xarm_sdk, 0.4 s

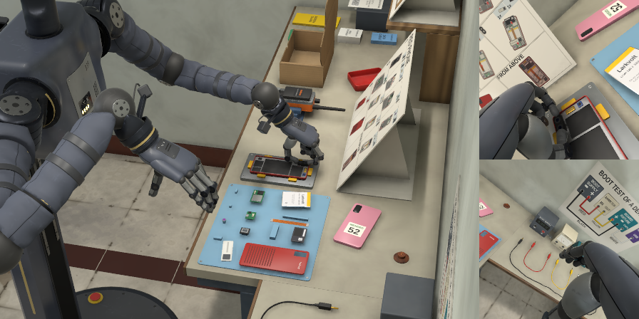R 430 -281 366, 0 0 -100, 100 0 0, 96, tips 15 -12 123, 21 106 124, 4 106 125, -13 107 122, -28 104 102. L 563 297 14, 0 0 -100, -100 2 0, 13, tips 17 -27 107, 17 -65 108, 6 -44 64, -10 -42 57, -22 -41 52. Base. Camera 841 -1369 1339, -21 76 -61, 97 23 -4
right.set_servo_cartesian([429.7, -280.9, 366.3, -179.9, 0.0, 90.0])
right.set_gripper_position(850)
right.move_thumb(14.9, -12.0, 123.1)
right.move_index(21.1, 105.6, 124.2)
right.move_middle(3.9, 106.3, 125.3)
right.move_ring(-12.5, 106.7, 121.6)
right.move_little(-28.2, 104.4, 102.2)
left.set_servo_cartesian([562.5, 297.4, 14.3, 179.9, 0.0, -91.0])
left.set_gripper_position(112)
left.move_thumb(17.4, -27.0, 107.1)
left.move_index(17.4, -64.9, 108.3)
left.move_middle(6.2, -44.4, 64.3)
left.move_ring(-9.7, -41.9, 57.1)
left.move_little(-21.6, -40.9, 52.0)
base.move(0.0, 0.0, 0.0)

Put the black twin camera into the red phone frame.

left.set_servo_cartesian([562.6, 297.3, 14.4, 180.0, 0.0, -91.0])
left.set_gripper_position(153)
left.move_thumb(16.9, -24.4, 107.1)
left.move_index(17.1, -68.4, 108.3)
left.move_middle(6.2, -44.4, 65.2)
left.move_ring(-9.8, -41.3, 57.5)
left.move_little(-21.1, -40.5, 52.5)
